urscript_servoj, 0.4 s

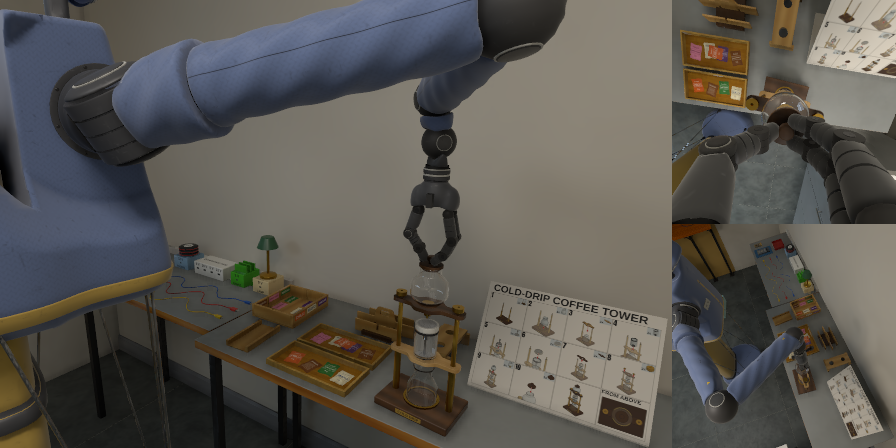R joints 120 59 -124 114 -76 9 -146, 674 -427 414, 2 0 -100, 30 -95 0, 9, tips 0 -17 177, 15 14 178, -15 14 178. Torso joints 902. Base. Camera -183 -968 735, 68 69 -25, 71 -70 2
servoj([2.0940, 1.0343, -2.1720, 1.9947, -1.3274, 0.1606, -2.5449])
rq_move(241)
set_thumb([0.000, -0.017, 0.177])
set_index([0.015, 0.014, 0.178])
set_middle([-0.015, 0.014, 0.178])
set_torso([0.902])
set_base([0.000, 0.000, 0.0000])

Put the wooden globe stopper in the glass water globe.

rq_move(232)
set_thumb([0.000, -0.020, 0.177])
set_index([0.015, 0.017, 0.178])
set_middle([-0.015, 0.017, 0.178])
set_base([0.000, 0.000, -0.0001])
